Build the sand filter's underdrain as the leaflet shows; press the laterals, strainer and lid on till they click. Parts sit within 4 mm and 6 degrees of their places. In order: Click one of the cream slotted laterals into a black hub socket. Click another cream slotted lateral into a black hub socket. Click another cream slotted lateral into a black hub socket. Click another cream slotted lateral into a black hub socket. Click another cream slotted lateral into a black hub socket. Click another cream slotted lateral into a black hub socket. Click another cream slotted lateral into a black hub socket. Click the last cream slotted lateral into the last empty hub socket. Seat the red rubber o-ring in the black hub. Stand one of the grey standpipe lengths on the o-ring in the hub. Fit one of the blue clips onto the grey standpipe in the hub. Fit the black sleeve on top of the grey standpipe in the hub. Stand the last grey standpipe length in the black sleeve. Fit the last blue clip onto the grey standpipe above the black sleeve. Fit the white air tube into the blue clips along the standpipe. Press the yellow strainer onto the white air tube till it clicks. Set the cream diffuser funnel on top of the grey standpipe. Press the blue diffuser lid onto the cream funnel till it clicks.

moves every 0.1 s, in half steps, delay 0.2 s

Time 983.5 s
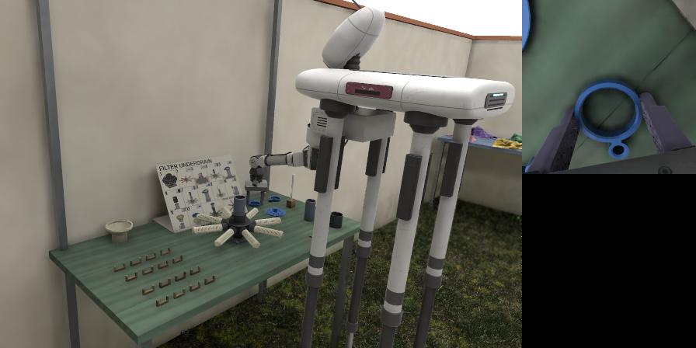C517 R501689741501600500402501481061e563606679

R493406455500472500500e546450504
R490408431500458500500e551450501
R486424408498444499500e549456497
R484440391498432499500e546464494
R482452384498428499500e536472494
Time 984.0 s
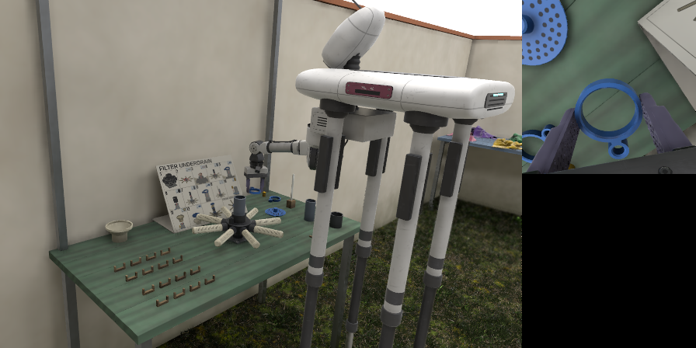C517 R499666730500600502410501457061e575593680

R482456381498426499500e528476495
R481456380497426500500e515476497
R482460381497426500500e508474499
R479458381498424499500
R481458380498424499500
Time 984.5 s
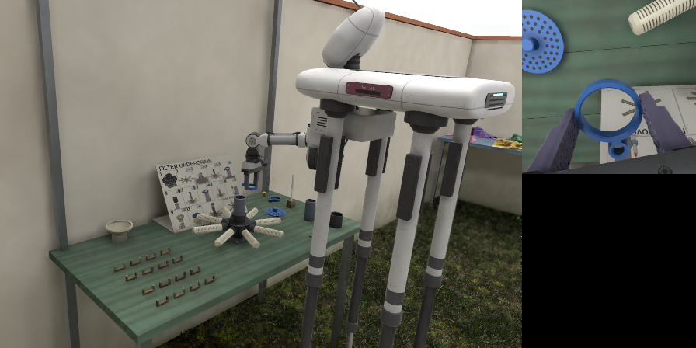C517 R494652696500600501461501408061e582585679

R481456380498426499500
R481458380497426500500e475476505
R479458381497426500500e468474507
R480460384499428502500e455480507
R483464395500434500500e452488507
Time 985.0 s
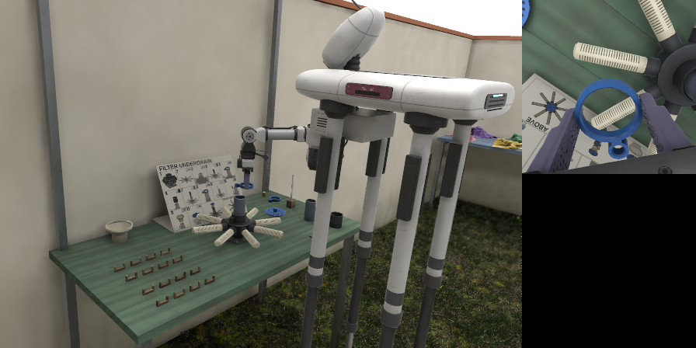C517 R489642667500600501522501403061e577579680

R486470408498442499500e452490507
R488488427498454499500e456494505
R491508445498466499500
R494524469499480502500
R497528487499492502500
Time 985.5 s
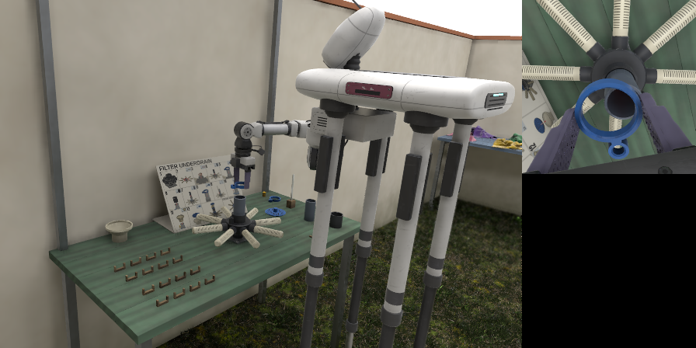C517 R484635641501600501570500429061e565577681

R500518497
hold
R500502500
hold
R500502500
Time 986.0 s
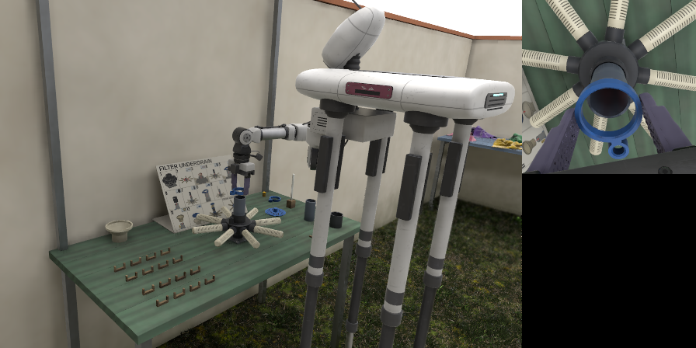C517 R484640640500600501573500432061e564579682

R500512500
R500524500
R500526500
R500524500
R500528500
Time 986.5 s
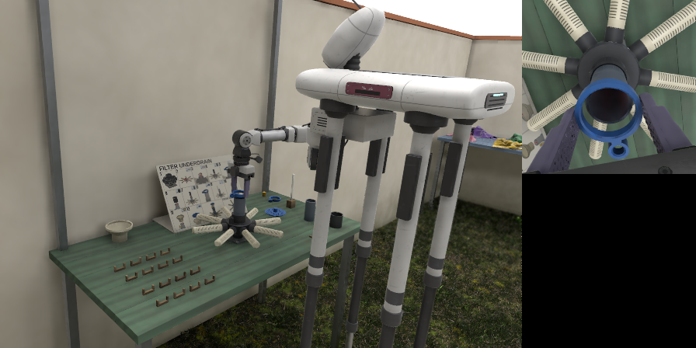C517 R484644640500600500573500432061e564582682

R500536500e497514500
R500550500
R500560500
R500558500
R500548500
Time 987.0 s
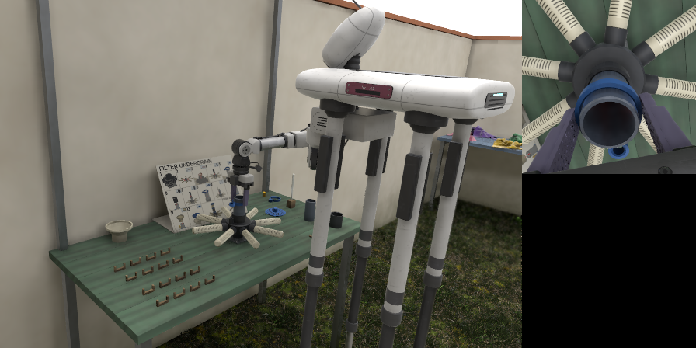C517 R484657640500600500573500432061e563587682

R500532500
R500516500
R500506500
hold
hold
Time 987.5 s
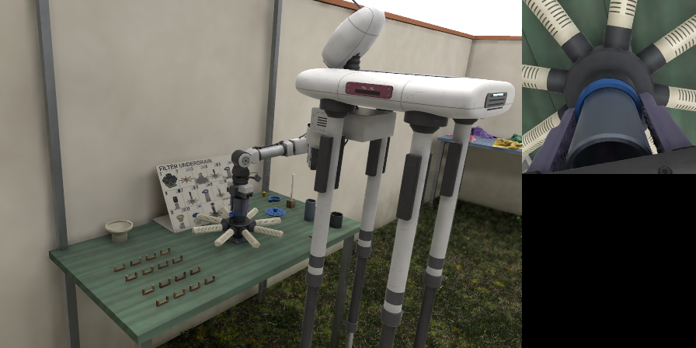C517 R484663640500600501573500432061e563592682

R500500500500500500515e497492500
R500498500
hold
hold
hold
R500496500
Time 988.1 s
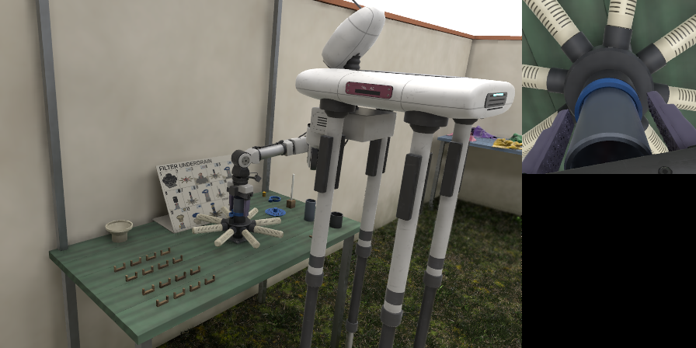C517 R484663640500600501573500432076e563590682

R500484500
R500468500
R500446500
R500428500
R500422500
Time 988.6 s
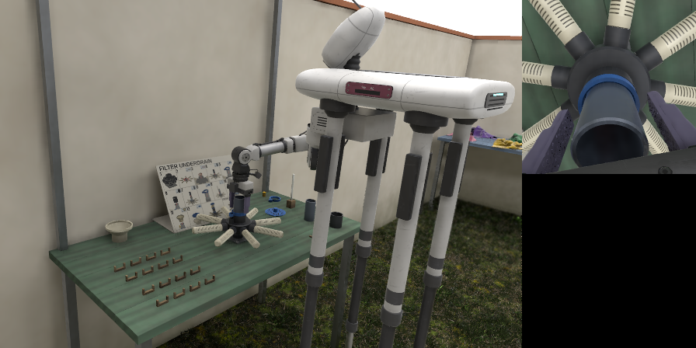C517 R484654640500600501573501432076e563587682

R500426500e503460500
R500444500500500500500e501464498
R500464500
R500484500
R500494500
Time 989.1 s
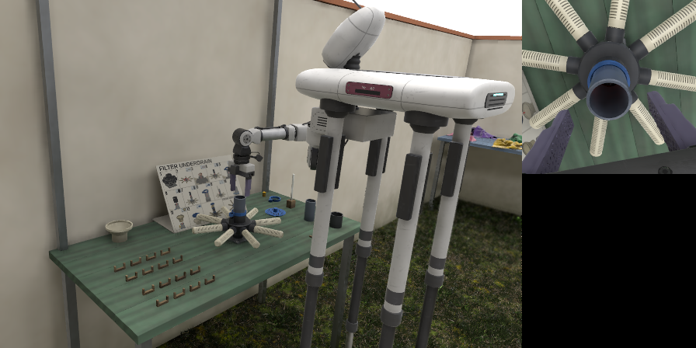C517 R484638640500600501573501432076e564578682

hold
hold
hold
B498497500
B494491500
B489483500
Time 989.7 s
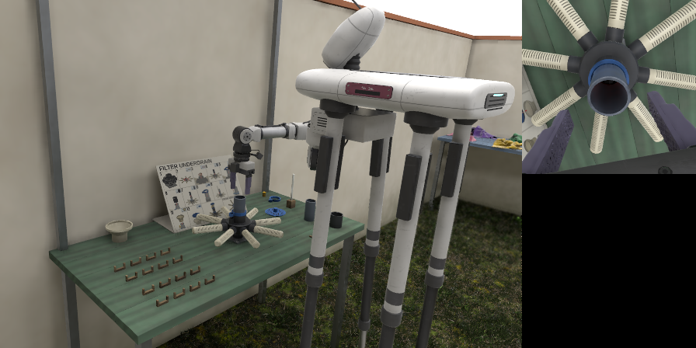C517 R484638640500600501573501432076e564578682

B485476500
B482471500
R500500500 B480467501
B478463501
B476460500
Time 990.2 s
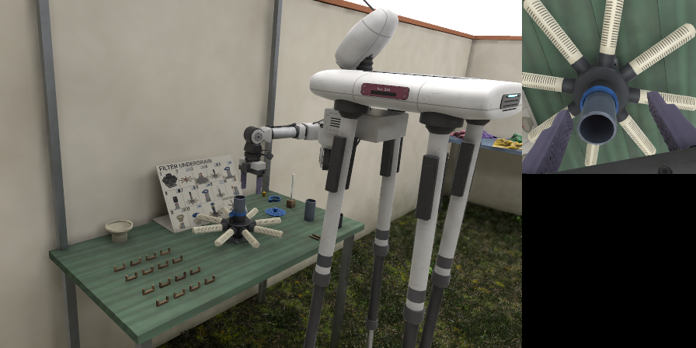C517 R499638644500600501573501432076e579578686

B474459500
B474459500
B476460500
B478463500
B480467501
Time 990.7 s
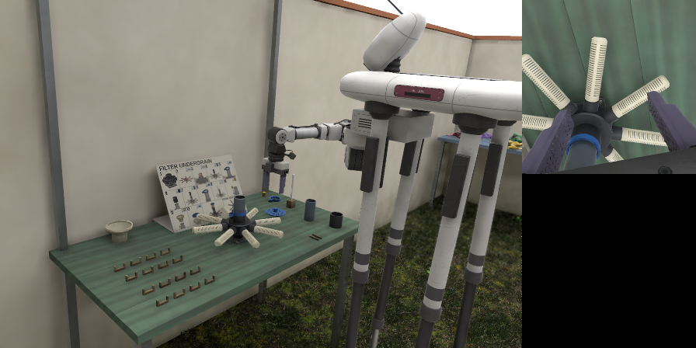C517 R526638651500600501573501432076e604578692

B482471501
B485476500
B489483500
B494490500
hold
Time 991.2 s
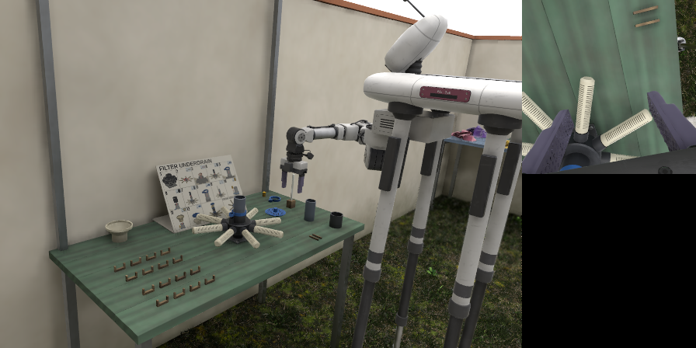C517 R540638655500600501573501432076e620578697

hold
hold
hold
hold
R505488504500498500500
R512478507500494500500
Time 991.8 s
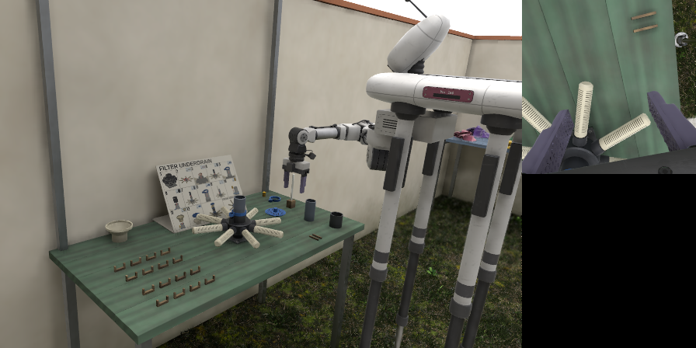C517 R541638655500600501573501432076e621578697

R528490516500486500500
R545514527500476500506
R564536538500466500500e587520486
R580550548500458500500e606524476
R590556554500452500500e620528465
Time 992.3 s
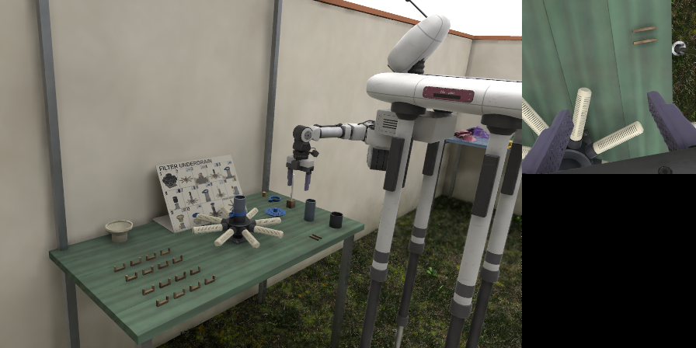C517 R548638660500600501582501442076e634580696

R596560557500448500500e624526455
R599562559500446500500
R599562559500446500500
R596562559501448498500
R592558556501450498500e580494439
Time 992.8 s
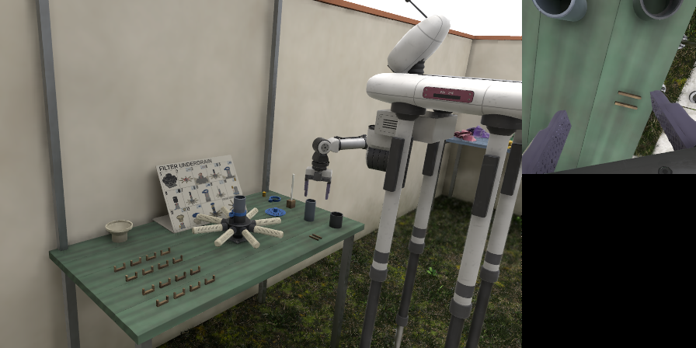C517 R574654675500600500599500485082e666587682

R580550548500456500500e562486448
R566540539502464501500
R547528528500474500500
R529516519501484498500
R514510509501492498500
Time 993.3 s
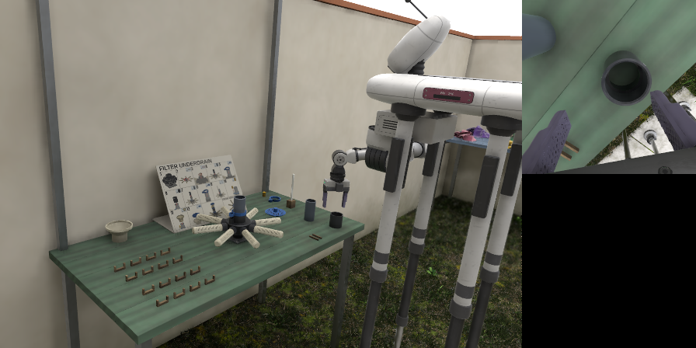C517 R596668688500600500597500526082e681586669

hold
hold
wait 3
R497498500
hold
hold
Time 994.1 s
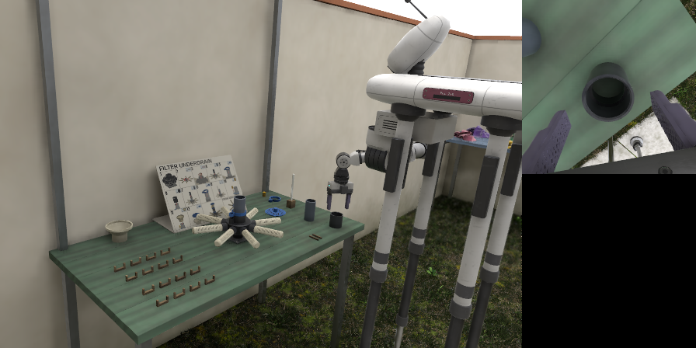C517 R598669689501600501596499529082e682586668

hold
R501516498
R501534498
R498546499
R498550499
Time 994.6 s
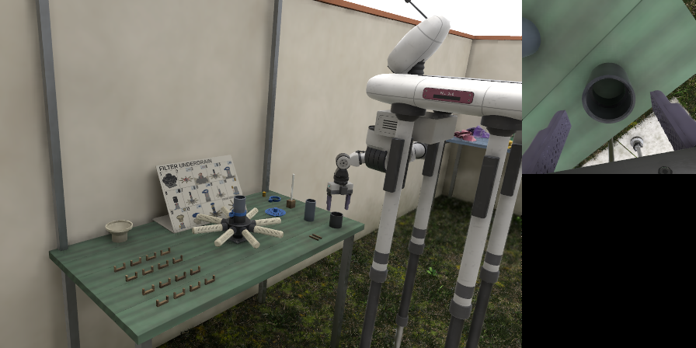C517 R598672689501600501596499529082e682588669

R500544500
R502534501502500501471
R500518500
R500508500500500500500
hold
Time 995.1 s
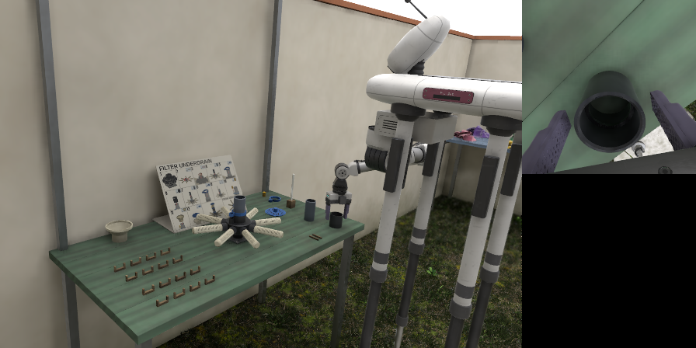C517 R598683689501600501596499529075e681594669

hold
hold
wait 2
R500482500500500500490
R497460497
R485436493
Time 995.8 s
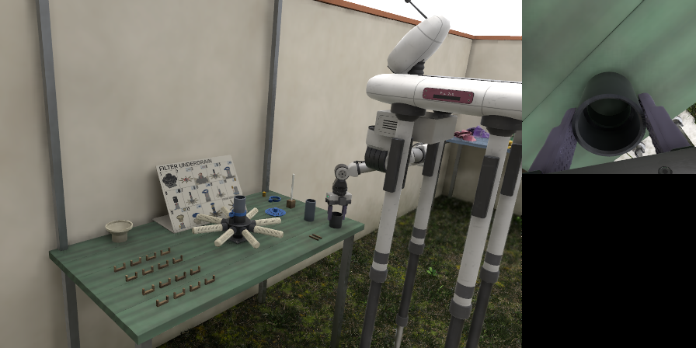C517 R598683689501600501596499530059e681593669

R466422485
R437426473
R411438460
R395450454
R391456453e396492572
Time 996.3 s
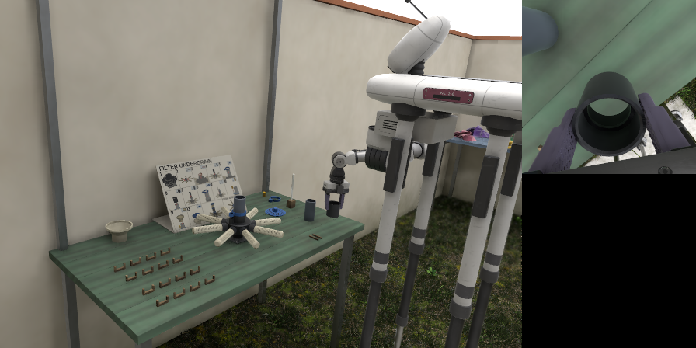C517 R587665684500600501596499529059e673587677

R389458452
R389458452
R388460450
R389458449
R390458450
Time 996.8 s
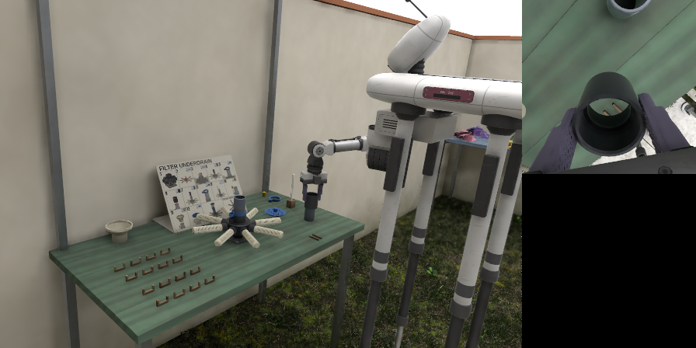C517 R555652670500600501596499529059e641585694

R389458452
R389458452e371472505
R389458452e375470494
R389456452e374478483
R389458452e378480474
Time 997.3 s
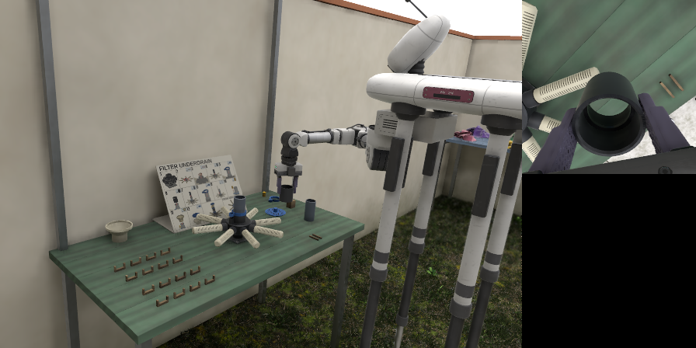C517 R528642658500600501596499529059e605580697

R391458453e383478465
R395460454e397480461
R410466461e413482461
R429478469e434488466
R454498480
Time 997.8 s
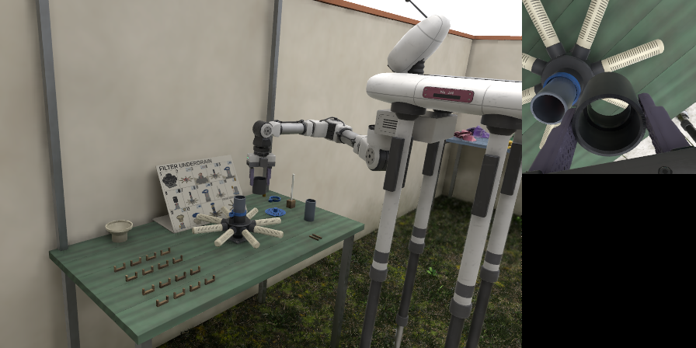C517 R497630644500600501596499529059e575575688

R478516489
R491514498
hold
hold
hold
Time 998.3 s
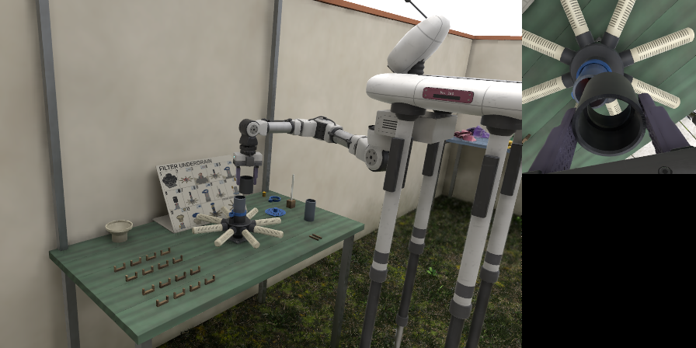C517 R490631642500600501596500529059e569576684

R485502496
R472504493
R471514491
R480524493
R490524497
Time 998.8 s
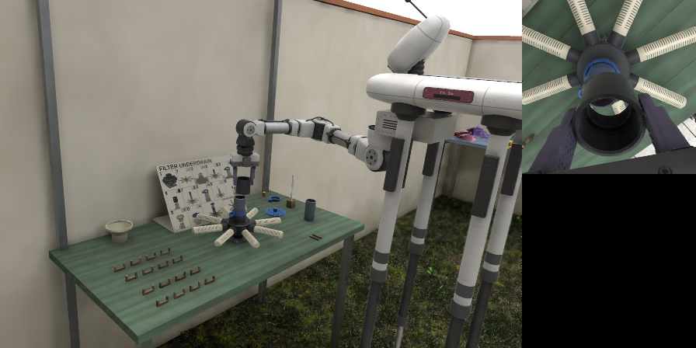C517 R486633640500600501596500529059e566577682

R497520500
R500520500
R500524500e502504501
R500526500
R500526500
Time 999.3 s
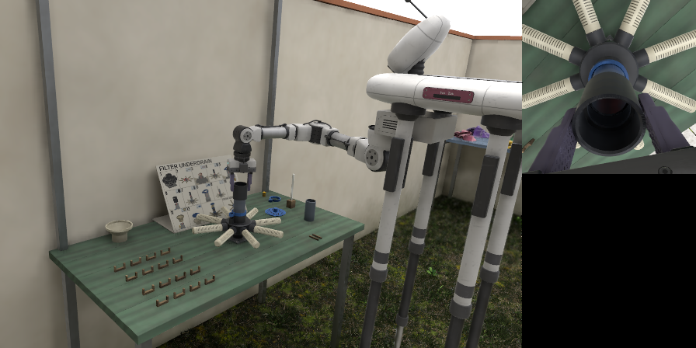C517 R484639640500600501596500529059e564580681

R500522500
R500512500
R500504500
R500502500
hold
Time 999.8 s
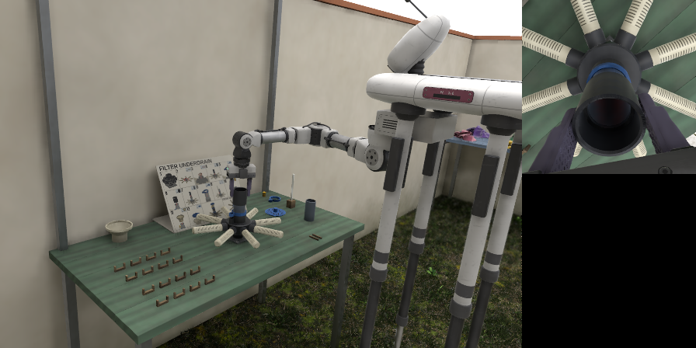C517 R484644640500600501596500529059e564582682

hold
R500498500500500500515
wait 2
R500498500
R500498500
R500496500
R500480500
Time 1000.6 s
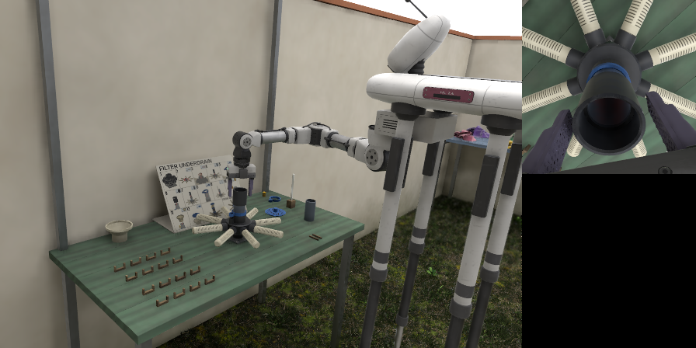C517 R484643640500600501596500529074e564582682

R502460501
R505434504e504468501
R512422510e510456503
R530438523e533464517
R550468539e555482531
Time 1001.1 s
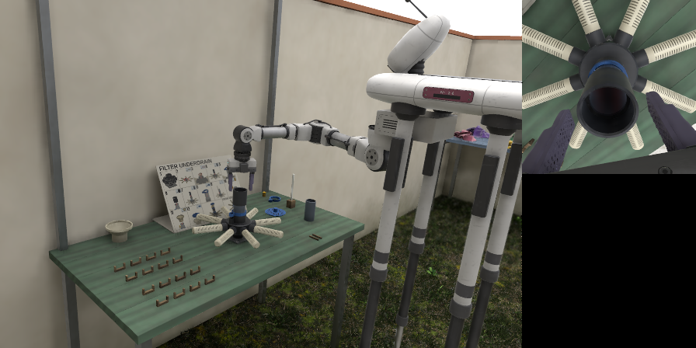C517 R485631641500600501596500529074e566576682

R572504557e581502544
R589530569e600518549
R598544574e612524547
R599546575e614528538
R601546576e621528530
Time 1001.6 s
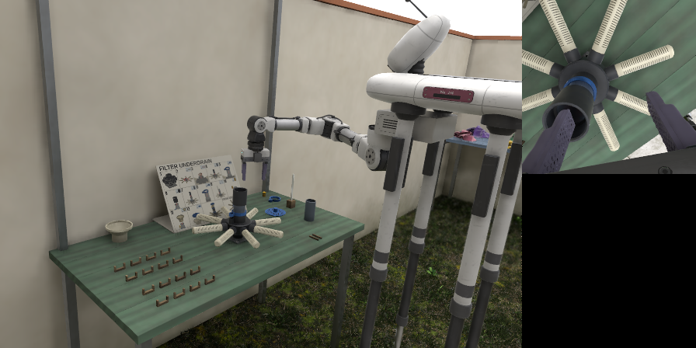C517 R503631654499600501596500529074e588576693

R601544576e621526520
R601544576e622520510
R599546575e618520502
R598544576e614520494
R598544576
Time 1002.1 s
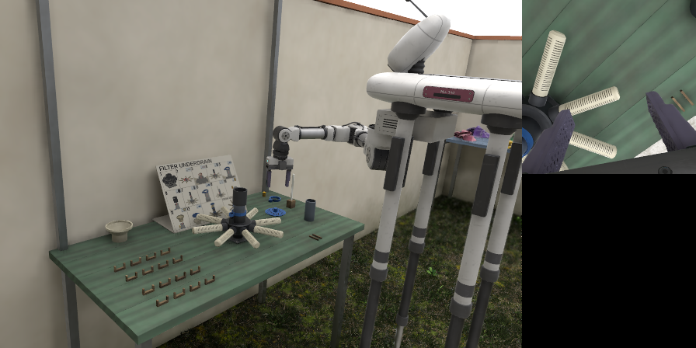C517 R530643675500600501596500529074e621583697

R601546576e607520478
R599542575e601510472
R590540570e587510471
R578534560e567512473
R557524545e546508479
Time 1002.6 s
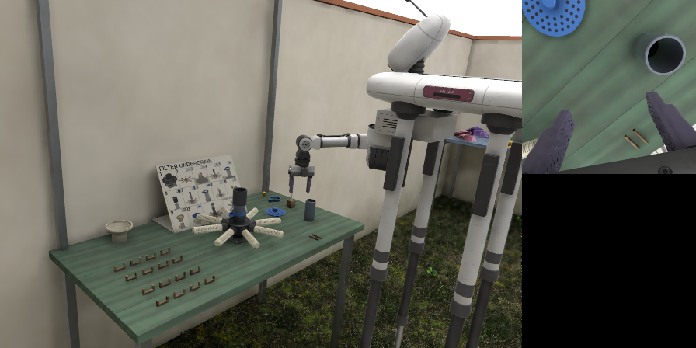C517 R557655695500600501596500529074e649588691

R537518528e530506486
R517508514e516502493
Re504500498
R500500500
hold
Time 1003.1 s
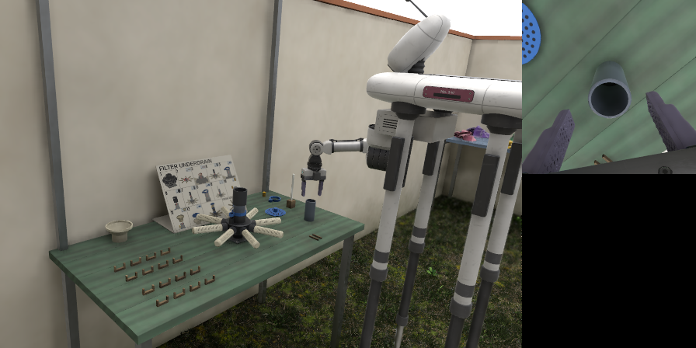C517 R568660703500600501596499529074e656589688

R500502500
R498516499
R500532497
R500544497
R501548498
R498544499
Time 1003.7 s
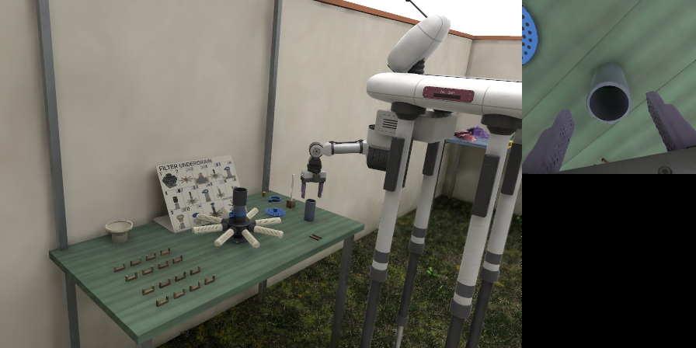C517 R568666703501600501596499529074e656593688

R499534502500500500469
R500520500
R500508500
hold
hold
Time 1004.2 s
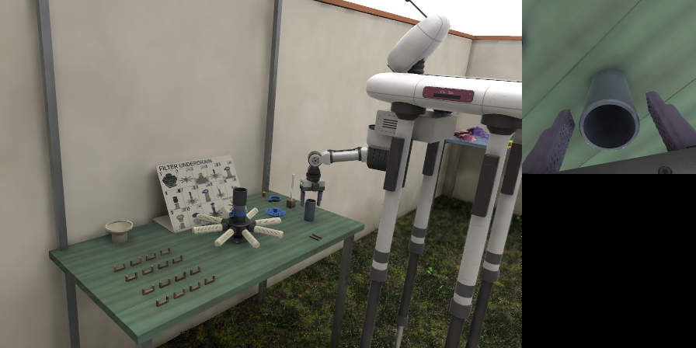C517 R568673703501600501596499529058e655597688

hold
hold
hold
R500482500500500500490e504484501
R498460499e503472503
R494432495e499464504
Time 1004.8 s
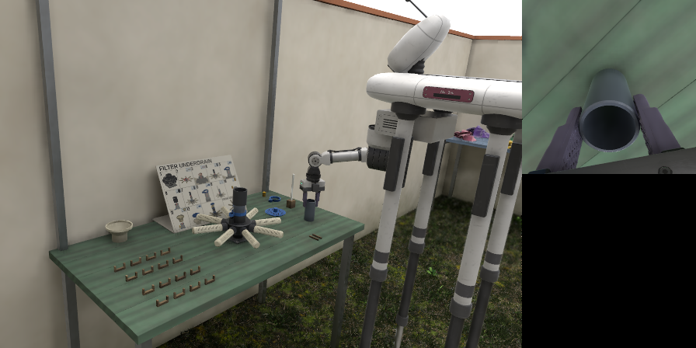C517 R568672703501600501596499529050e655596688

R485412487e495460506
R463402472
R444404458e454454524
R425420443
R413434435e419466529
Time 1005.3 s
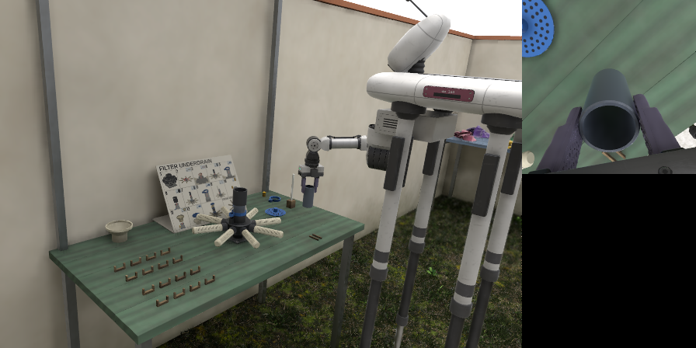C517 R560650697500600501596499529050e650585691

R409444432e403470526
R406448429e397472521
R407452427e395472514
R406450429e393470507
R407448430e389470499
